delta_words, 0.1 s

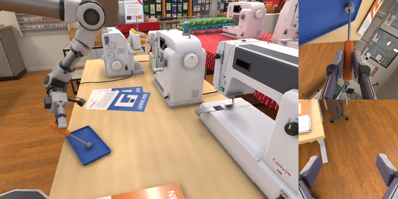R -428 258 -85, 80 59 -5, -5 -2 -100, 96. L -325 383 558, 35 44 -83, 51 -83 -23, 17. Camera 462, -2 46 89, 100 4 0

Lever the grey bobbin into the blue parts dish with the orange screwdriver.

R right 0 L right 5 up 14 near 2 tipnear 4 ccw 4 tipleft 8 close 17
